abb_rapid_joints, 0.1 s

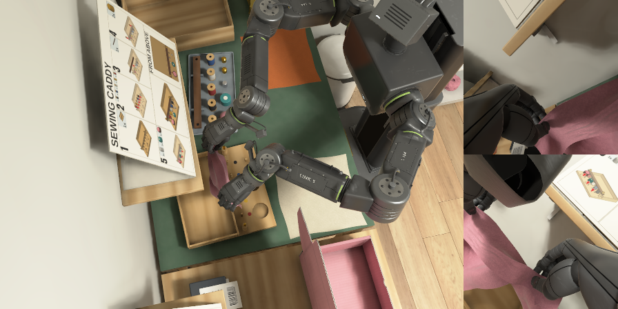R joints 105 5 -91 75 -121 70 -113, 625 94 228, 22 4 -97, 96 17 23, 0, tips 14 37 102, 18 50 105, 3 50 105, -11 46 103, -23 47 92. L joints 122 46 -117 98 63 -65 76, 633 247 217, 22 6 -97, -93 -27 -23, 0, tips 14 -38 102, 17 -50 104, 4 -50 104, -10 -47 102, -24 -49 91. Torso joints 614. Base. Camera 674 594 1458, -7 -35 -93, -95 30 -4
T_ROB_R: MoveAbsJ [104.8,4.8,-91.1,75.0,-121.0,70.4,-113.2], vmax, fine, tool0;
T_ROB_R: g_MoveTo 0.1;
T_ROB_R: Set_thumb [13.8,37.3,102.2];
T_ROB_R: Set_index [18.0,50.4,104.6];
T_ROB_R: Set_middle [3.0,49.7,105.1];
T_ROB_R: Set_ring [-10.8,45.8,102.6];
T_ROB_R: Set_little [-23.3,47.5,91.9];
T_ROB_L: MoveAbsJ [122.2,45.6,-117.2,98.0,62.7,-65.0,76.0], vmax, fine, tool0;
T_ROB_L: g_MoveTo 0.0;
T_ROB_L: Set_thumb [13.6,-37.7,101.5];
T_ROB_L: Set_index [17.5,-49.8,104.1];
T_ROB_L: Set_middle [3.6,-49.9,104.3];
T_ROB_L: Set_ring [-10.1,-47.4,101.9];
T_ROB_L: Set_little [-23.6,-49.5,91.5];
Set_torso [614.0];
Set_base [0.0,0.0,0.0];

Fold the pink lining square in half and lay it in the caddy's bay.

T_ROB_R: MoveAbsJ [105.1,4.7,-91.0,74.9,-120.7,70.8,-113.2], vmax, fine, tool0;
T_ROB_R: g_MoveTo 0.0;
T_ROB_R: Set_thumb [13.8,42.0,100.2];
T_ROB_R: Set_index [17.6,46.0,103.2];
T_ROB_R: Set_middle [3.1,47.5,104.2];
T_ROB_R: Set_ring [-10.8,46.1,102.6];
T_ROB_R: Set_little [-23.2,48.0,91.9];
T_ROB_L: MoveAbsJ [122.4,45.6,-117.0,97.8,63.1,-65.1,75.4], vmax, fine, tool0;
T_ROB_L: g_MoveTo 0.6;
T_ROB_L: Set_thumb [13.6,-40.1,100.4];
T_ROB_L: Set_index [17.4,-47.9,103.2];
T_ROB_L: Set_middle [3.6,-49.9,103.9];
T_ROB_L: Set_ring [-10.1,-47.7,101.9];
T_ROB_L: Set_little [-23.5,-49.4,91.5];
Set_base [-0.1,0.0,0.0];
